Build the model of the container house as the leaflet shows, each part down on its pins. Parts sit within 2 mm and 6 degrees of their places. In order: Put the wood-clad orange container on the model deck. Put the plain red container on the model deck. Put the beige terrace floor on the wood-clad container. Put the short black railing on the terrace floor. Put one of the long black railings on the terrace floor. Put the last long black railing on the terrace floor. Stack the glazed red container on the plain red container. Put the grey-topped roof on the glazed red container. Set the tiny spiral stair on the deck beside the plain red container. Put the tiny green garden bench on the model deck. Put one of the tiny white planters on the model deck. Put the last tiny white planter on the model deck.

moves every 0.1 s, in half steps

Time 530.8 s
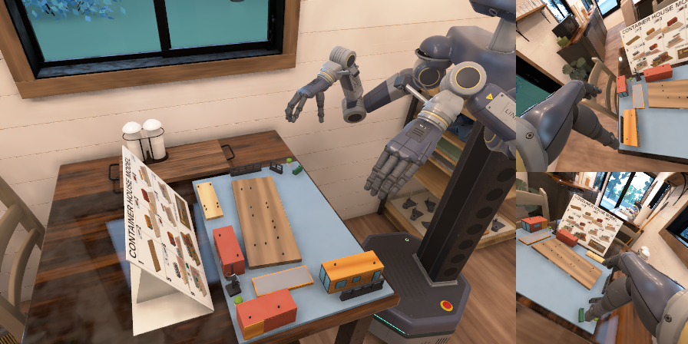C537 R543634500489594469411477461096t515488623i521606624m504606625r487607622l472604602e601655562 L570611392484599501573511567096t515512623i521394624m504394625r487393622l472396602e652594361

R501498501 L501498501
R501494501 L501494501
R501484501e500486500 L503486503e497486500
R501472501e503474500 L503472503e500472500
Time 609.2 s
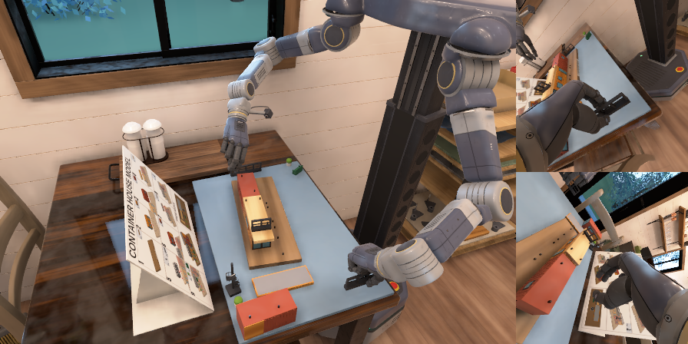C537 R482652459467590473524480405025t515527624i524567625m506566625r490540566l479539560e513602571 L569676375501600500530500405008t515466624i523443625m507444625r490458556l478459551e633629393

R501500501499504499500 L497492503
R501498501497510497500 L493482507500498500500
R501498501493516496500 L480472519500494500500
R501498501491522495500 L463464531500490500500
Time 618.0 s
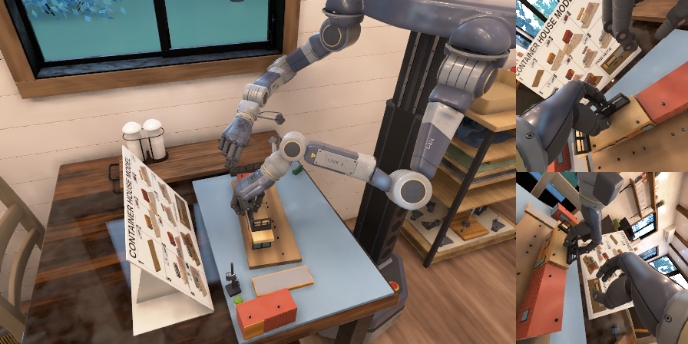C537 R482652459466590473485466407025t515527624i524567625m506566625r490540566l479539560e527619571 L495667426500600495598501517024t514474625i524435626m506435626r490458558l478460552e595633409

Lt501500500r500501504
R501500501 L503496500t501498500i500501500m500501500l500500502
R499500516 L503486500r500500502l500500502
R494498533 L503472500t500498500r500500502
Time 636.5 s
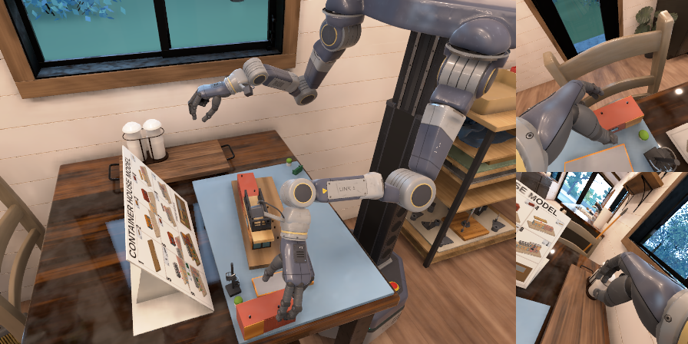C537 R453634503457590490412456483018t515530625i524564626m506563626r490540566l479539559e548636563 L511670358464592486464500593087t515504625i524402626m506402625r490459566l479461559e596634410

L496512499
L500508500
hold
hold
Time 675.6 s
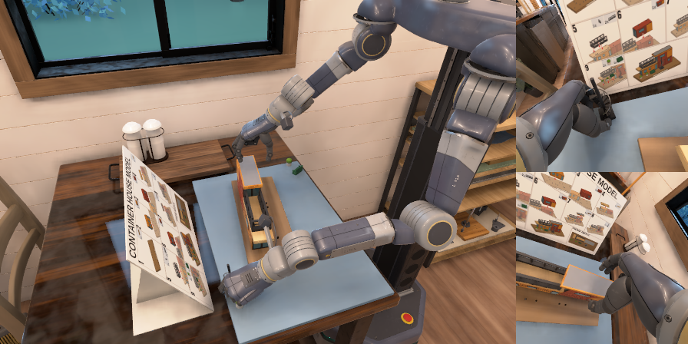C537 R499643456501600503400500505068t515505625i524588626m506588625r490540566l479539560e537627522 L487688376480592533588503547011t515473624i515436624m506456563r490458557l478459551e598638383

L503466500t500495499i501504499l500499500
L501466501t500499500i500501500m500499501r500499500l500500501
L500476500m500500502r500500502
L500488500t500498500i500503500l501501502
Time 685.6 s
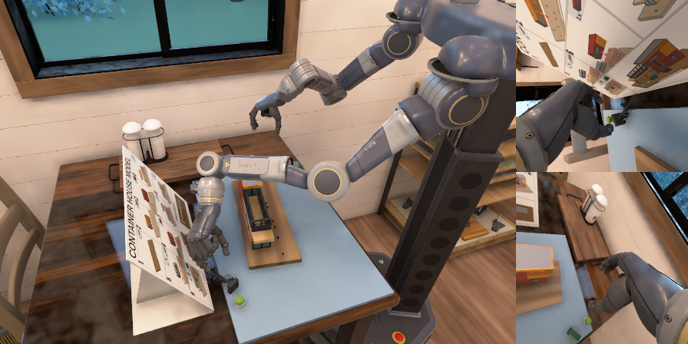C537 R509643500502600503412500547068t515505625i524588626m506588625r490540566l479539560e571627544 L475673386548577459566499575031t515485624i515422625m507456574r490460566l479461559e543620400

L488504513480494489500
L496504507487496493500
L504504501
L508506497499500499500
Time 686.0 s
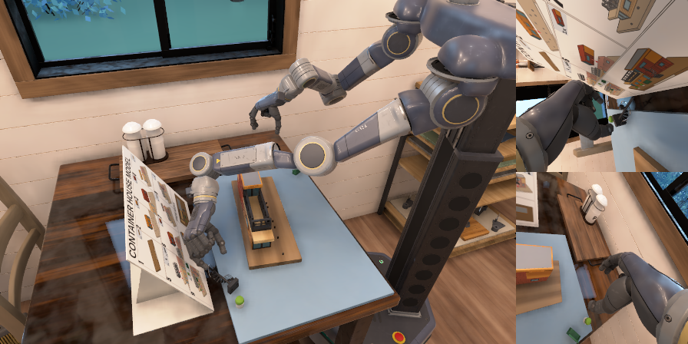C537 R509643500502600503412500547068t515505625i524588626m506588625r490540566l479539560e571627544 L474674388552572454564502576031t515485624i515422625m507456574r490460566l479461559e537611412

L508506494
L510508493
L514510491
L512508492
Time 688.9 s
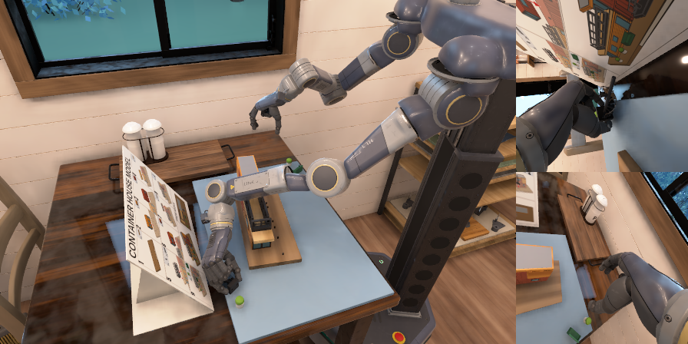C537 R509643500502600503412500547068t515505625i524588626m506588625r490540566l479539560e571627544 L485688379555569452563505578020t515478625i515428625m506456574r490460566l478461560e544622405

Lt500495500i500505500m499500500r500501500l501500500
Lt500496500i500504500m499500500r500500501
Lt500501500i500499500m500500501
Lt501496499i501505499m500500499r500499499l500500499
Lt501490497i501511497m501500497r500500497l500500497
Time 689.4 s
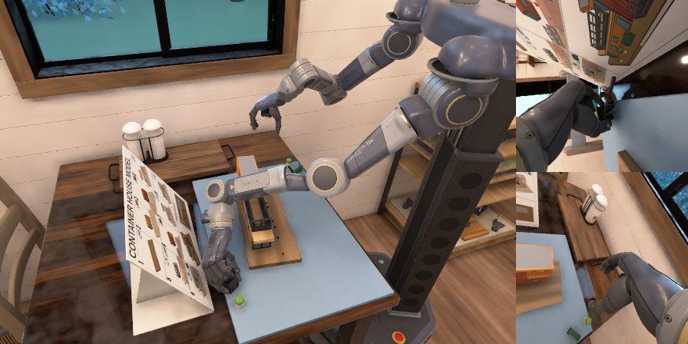C537 R509643500502600503412500547068t515505625i524588626m506588625r490540566l479539560e571627544 L485688379555569452563505578016t515475624i516431625m506457574r490460566l479461559e544622405

Lt501487497i501513497
Lm500500497r500500497l501500497
Lt501487497i502513497m500500497r500500497
Lm500500497r500500497l501499498
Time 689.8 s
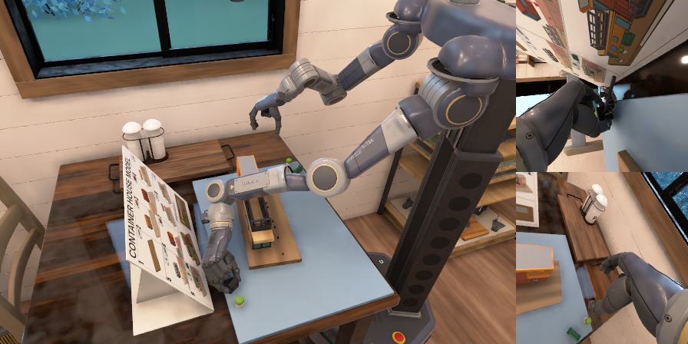C537 R509643500502600503412500547068t515505625i524588626m506588625r490540566l479539560e571627544 L485688379555569452563505578015t515474624i515432625m506457569r490460562l479461556e544622405

Lm500500497r500500497l500500498
hold
Lm500500497r500500497l500500498
hold
Lm500500497r500499498l500499498
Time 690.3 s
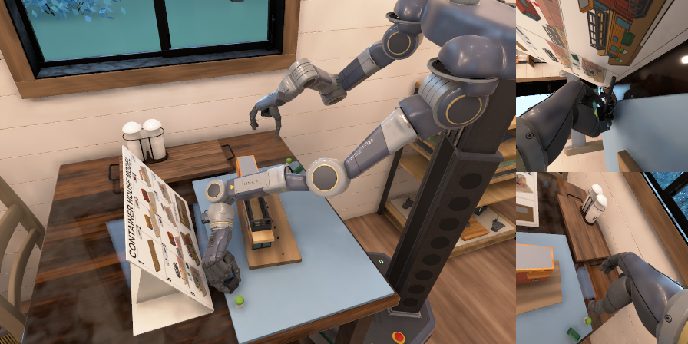C537 R509643500502600503412500547068t515505625i524588626m506588625r490540566l479539560e571627544 L485688379555569452563505578015t515474624i516432625m507456566r491460558l479460553e544622405

hold
hold
L503496500m500499499r499499499l500499499
L503494500
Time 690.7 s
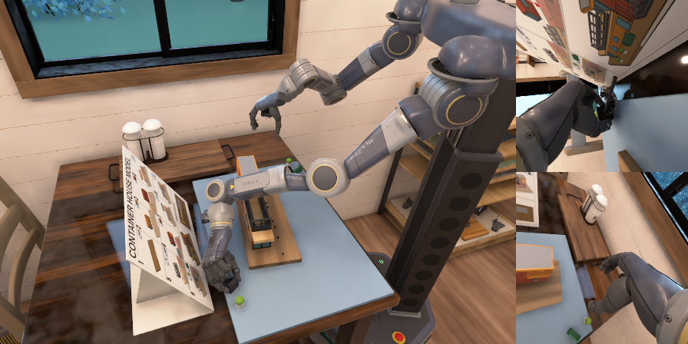C537 R509643500502600503412500547068t515505625i524588626m506588625r490540566l479539560e571627544 L485687379555569452563505578015t515474624i516432625m507456563r490459557l478459551e544622405

L503492500
L504488498m500499499r500499499
L504484498
L504480498
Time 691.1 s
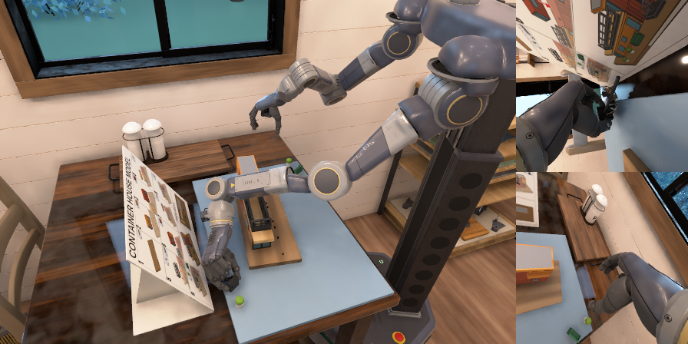C537 R509643500502600503412500547068t515505625i524588626m506588625r490540566l479539560e571627544 L485685379555569452563505578016t515474624i516432625m506455562r490458556l478458551e545622404

L504472501
L504468501
L503478500
hold
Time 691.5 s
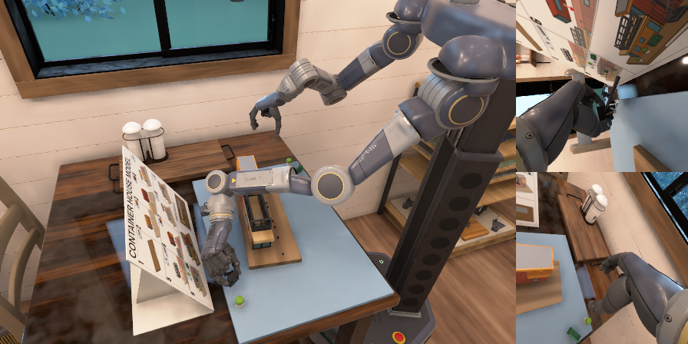C537 R509643500502600503412500547068t515505625i524588626m506588625r490540566l479539560e571627544 L485680379554569452563505578016t515474624i516432625m506455562r490458556l478458551e546623401

hold
hold
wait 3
L500498500
hold
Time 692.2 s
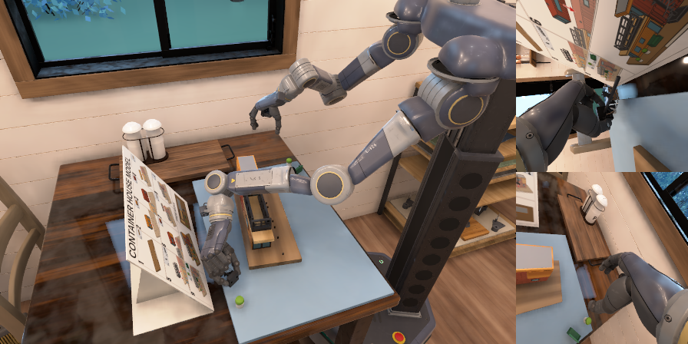C537 R509643500502600503412500547068t515505625i524588626m506588625r490540566l479539560e571627544 L485680379555569452563505578016t515474624i516432625m506455562r490458556l478458551e546623401

hold
hold
L507482501501500501500
L509464502503502503500
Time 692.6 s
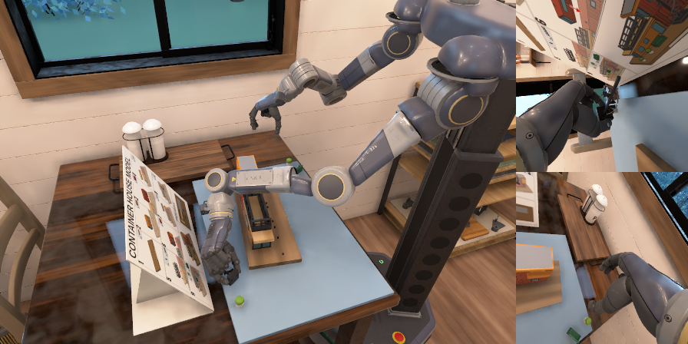C537 R509643500502600503412500547068t515505625i524588626m506588625r490540566l479539560e571627544 L485678379554569452563504578016t515474624i516432625m506455562r490458556l478458551e547624400

L516450509506506508500e527518459
L527442515510510512500
L539444520519512518500
L545452525523514522500
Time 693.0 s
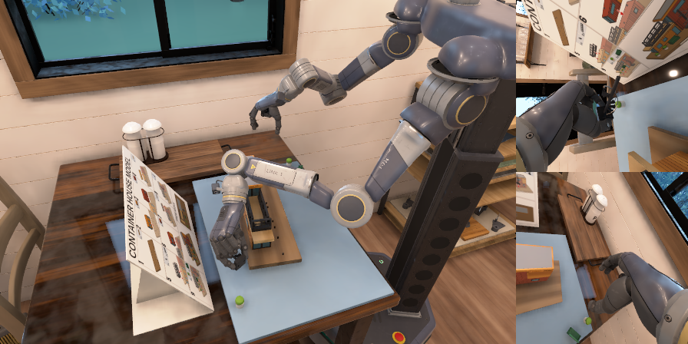C537 R509643500502600503412500547068t515505625i524588626m506588625r490540566l479539560e571627544 L491667383542580457568504573016t515474624i516432625m506455562r490458556l478458551e556630391

L552462529526518524500
L556470533529520527500
L558476535532520527500
L558482535534520526500
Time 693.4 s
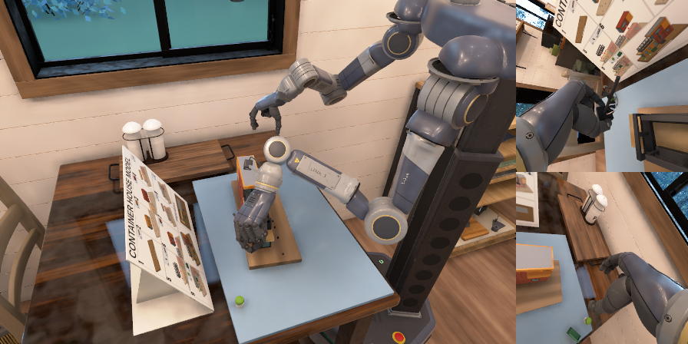C537 R509643500502600503412500547068t515505625i524588626m506588625r490540566l479539560e571627544 L502662390518594473578503563016t515474624i516432625m506455562r490458556l478458551e577641389

L559486533535520524500
L559490533535520524500
L559494533535520521500
L559496533536520520500
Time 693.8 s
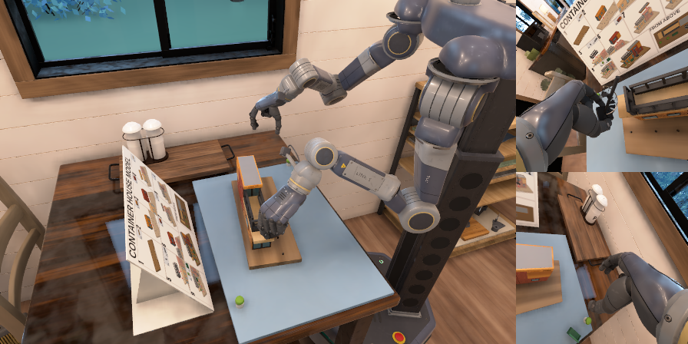C537 R509643500502600503412500547068t515505625i524588626m506588625r490540566l479539560e571627544 L514660399499600498586502551016t515474624i516432625m506455562r490458556l478458551e603647405

L558500532539520520500
L558504532539520517500
L558508529537520516500
L556512528539520514500
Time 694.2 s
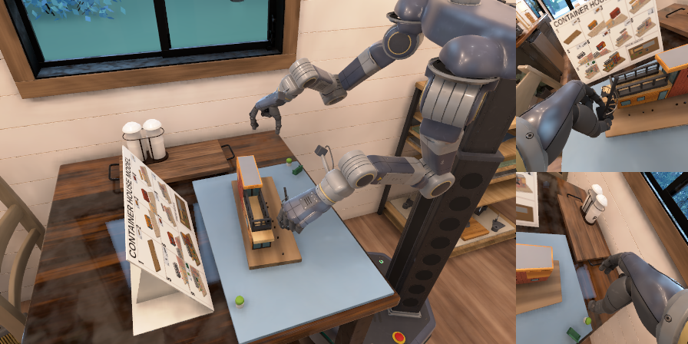C537 R509643500502600503412500547068t515505625i524588626m506588625r490540566l479539560e571627544 L526662407488595528593501538016t515474624i516432625m506455562r490458556l478458551e621641431

L555516529540520513500e524464568
L555520529540520513500e509472555
L552530529541520511500e501484534
L551542531541520508500e495492517
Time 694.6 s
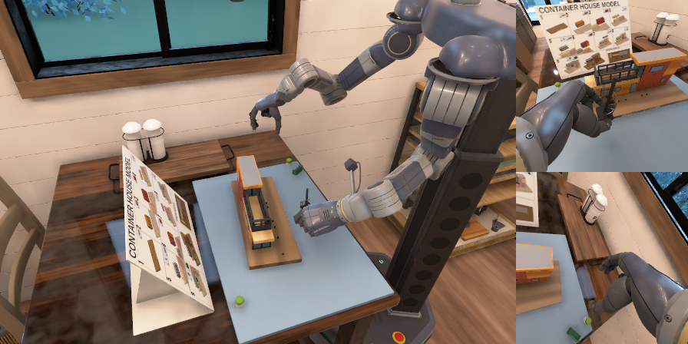C537 R509643500502600503412500547068t515505625i524588626m506588625r490540566l479539560e571627544 L537667415486581557597500524016t515474624i516432625m506455562r490458556l478458551e624635443

L545554525534518507500
L532564519524512506500
L517564511514506502500
L507556504
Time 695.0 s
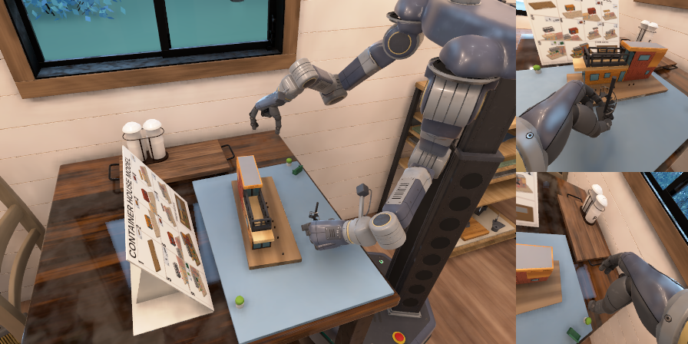C537 R509643500502600503412500547068t515505625i524588626m506588625r490540566l479539560e571627544 L543680419488570570599500516016t515474624i516432625m506455562r490458556l478458551e623635444

L503544500
L501530499
L503520500
L501512499
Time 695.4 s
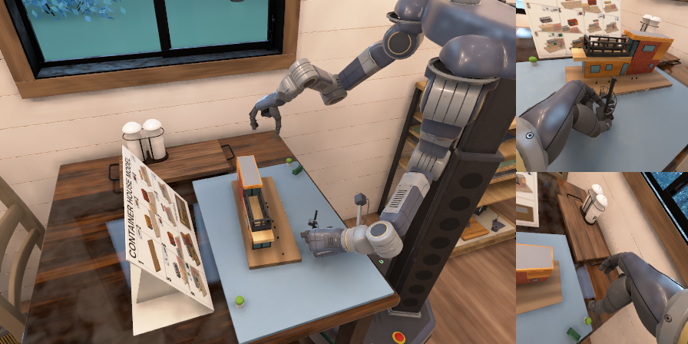C537 R509643500502600503412500547068t515505625i524588626m506588625r490540566l479539560e571627544 L543686419489570570599500516016t515474624i516432625m506455562r490458556l478458551e623635442

L501506499
hold
hold
hold
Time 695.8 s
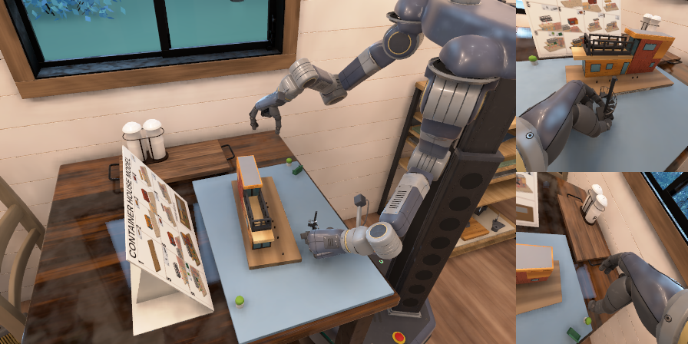C537 R509643500502600503412500547068t515505625i524588626m506588625r490540566l479539560e571627544 L543687419489570570599500516016t515474624i516432625m506455562r490458556l478458551e622636442

L503502503496502499500
L504504504492504500500
L504510504
L501514501
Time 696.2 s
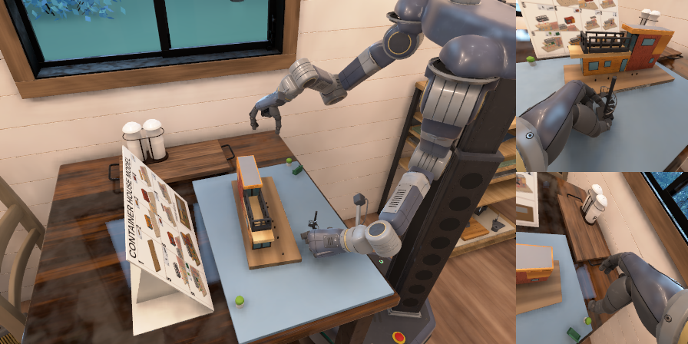C537 R509643500502600503412500547068t515505625i524588626m506588625r490540566l479539560e571627544 L544689420490573568599500514016t515474624i516432625m506455562r490458556l478458551e623635443

L501512499
L501506499
hold
hold
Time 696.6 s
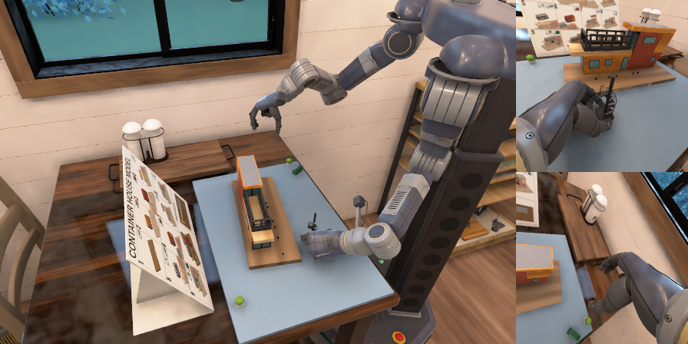C537 R509643500502600503412500547068t515505625i524588626m506588625r490540566l479539560e571627544 L543690419490573568599500514016t517474624i516432625m506455562r490458556l478458551e623636442

hold
L501500501
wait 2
Lt499493499i500506499
Lt501500500i500501500
Lt500502500i500499500
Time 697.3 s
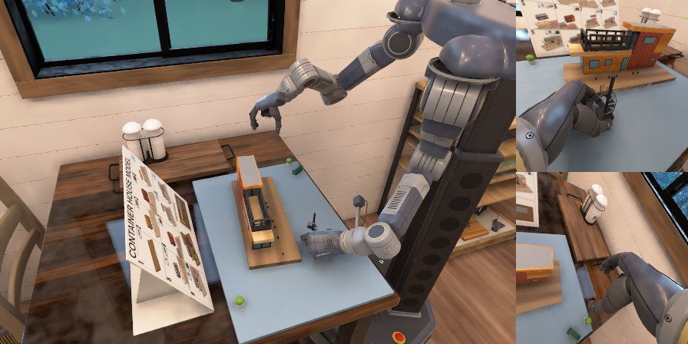C537 R509643500502600503412500547068t515505625i524588626m506588625r490540566l479539560e571627544 L543690419490573568599500514017t517475624i515431625m506455562r490458556l478458551e623636442

Lt500503500i500498500
Lt500504500i501496500
Lt499505500i500494500m500501503r500501502l500501501
Lt499506500i500494500m500501506r500503503l501503503
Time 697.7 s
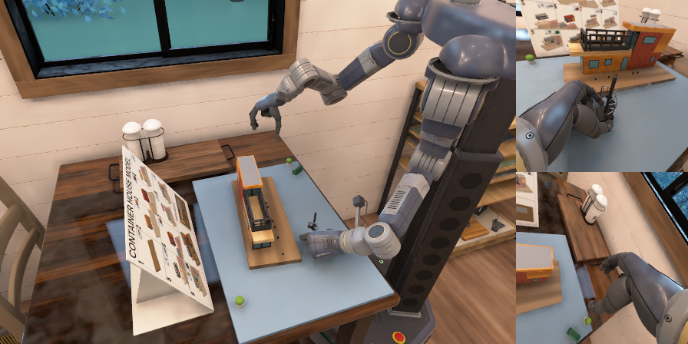C537 R509643500502600503412500547068t515505625i524588626m506588625r490540566l479539560e571627544 L543690420490573568599500514022t517478624i516427625m506455564r490459557l478459552e623635442

Lt497506500i499497500r500501506l500502505
L503500500t497506500m500500506l500501503
Lm500500506r500500503l500500502
Lt497505501r500500502l500499503
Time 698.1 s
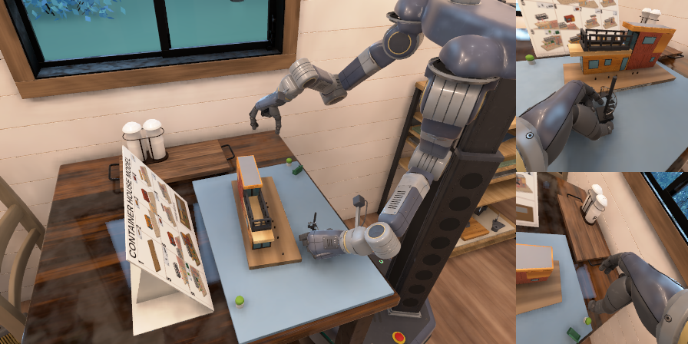C537 R509643500502600503412500547068t515505625i524588626m506588625r490540566l479539560e571627544 L543690420490573568599500514026t516482624i515425625m506456572r490460562l478461556e623635442

Lm500501503r500500502
Lt497504501r500500502
Lt496504500m500500501r500500502l501500501
Lr500500502
hold
Ll500501501
Rt500499500i500501500m500499500 Lt495504500
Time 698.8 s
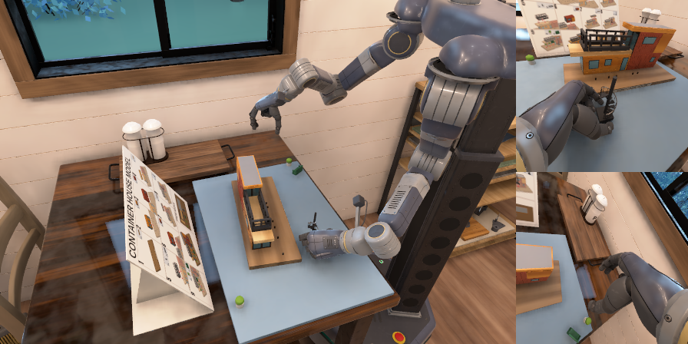C537 R509643500502600503412500547068t515505625i524588626m506588625r490540566l479539560e571627544 L543690420490573568599500514026t516482624i515425625m506456574r490460566l479461559e623635442

Rt500496500i498506500m499487496
Rt500490500i495512500m499466480
Rt500485499i494515499m500460462
Rt500487498i494511498m501471459 Lt495504500
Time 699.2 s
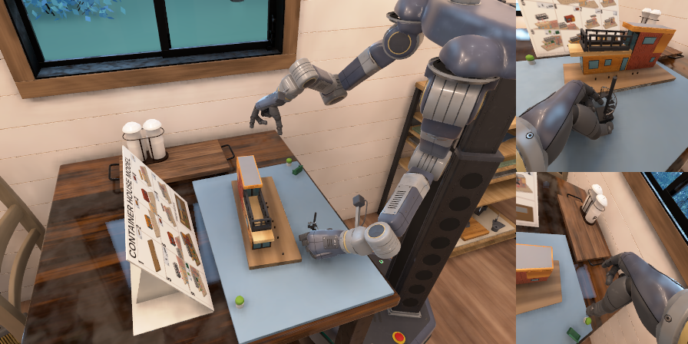C537 R509643500502600503412500547068t515493624i518602625m505550597r490540566l479539560e571627544 L543690420490573568599500514026t516482624i515425625m506456574r490460566l478461559e623635442

hold
Rt500497499
Rm500499494
Rt500499500m500500495 Lt494504500
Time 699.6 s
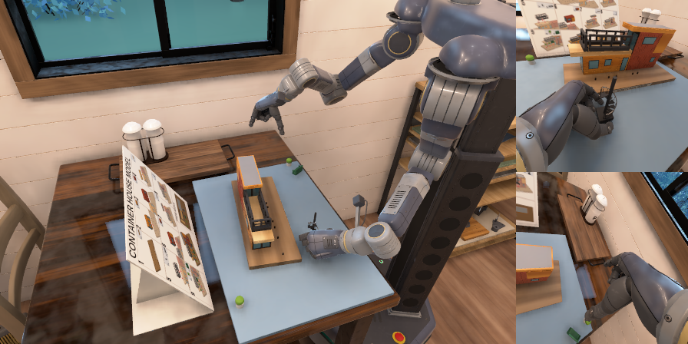C537 R509643500502600503412500547072t515488623i516605624m506543577r490540566l479539560e571627544 L543690420490573568599500514026t516482624i515425625m506456574r490460566l478461559e623635442

hold
Rt500502501
R505502491t500515502i499491502 L504496493
R512506478t500516501i499489501 L506484481e490504499
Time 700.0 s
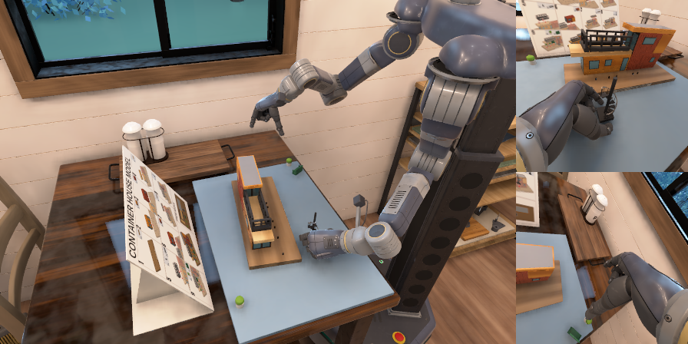C537 R510643499502600503412500547063t514494624i515600625m506544574r490540566l479539560e571627543 L544689419490573568599500514029t512484624i515425625m506456574r490460566l478461559e623635442

R520512461496496502500i500488501 L506468467t496503500e486508495
R526518448493492505500i500489500 L505452453t502499500
R533524441490488510500i500488500 L502442445497500500500t504497500
R534524439485484516500t500501498i500488500 L495434444494500503500t504497500
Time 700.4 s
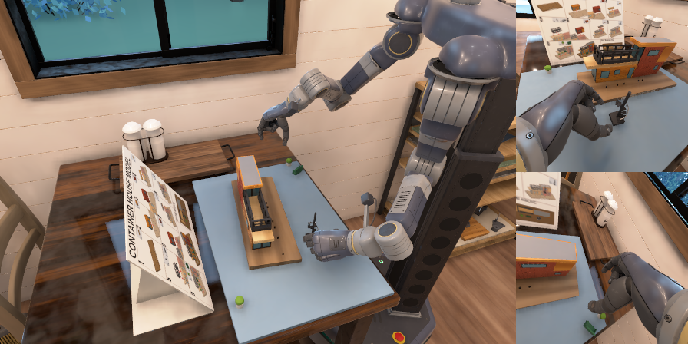C537 R515648487497600497409498540045t515505624i515585625m506544574r490540566l479539560e575631540 L544678408489574566599501515028t513484624i515425625m506456574r490460566l478461559e620638439

R533524441484482520500t500510500i500495500e559534498 L485438454486498506500
R535522442484482523500t500511500i500495500e562530500 L476446467473496508500
R534524439487480523500t500505500i500495500l500500499e561528499 L472456477469494510500t501499500
R537526433488478522500t501513499i502483498m500500497r500501498l500500498e554520498 L475464483468494511500
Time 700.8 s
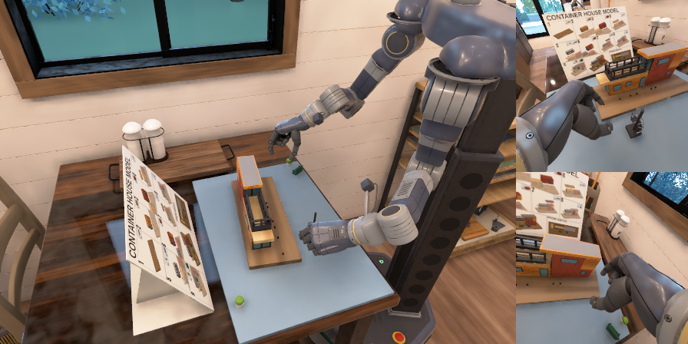C537 R522653474482597484405486527032t515514624i515577625m506544574r490540566l479539559e588638539 L539668400483585551598510517027t515482624i515425625m506456574r490460566l478461559e619640436

R537528428489476515500t500500499i500498500m500499500r500501500l500501500e537512499 L477466484465494511500
R538528424489476506500t501512498i501491498m500500499r500500499l500500499e517506497 L474464484465494511500
R535530426489474498500t500496501i499508501m500500502r500500501l500500501 L468460481468494511500
R533528429487474491500 L461456477468494511500
